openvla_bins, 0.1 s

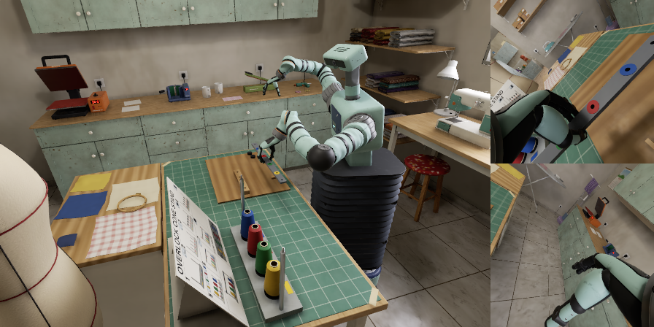R 160 -422 1722, 4 87 48, -89 -18 41, 81, tips 13 -10 103, 18 89 104, 3 90 105. L 95 -17 1258, 4 87 48, 96 -16 21, 21, tips 13 -21 104, 20 -55 105, 5 -55 105. Base. Camera 1607, -4 -88 -48

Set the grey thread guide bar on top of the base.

128 128 128 128 128 128 255 128 128 128 128 128 128 128 128 128 125 128 109 128 127 128 19 128 128 128 128 128 128 128 128 128 128 128 128
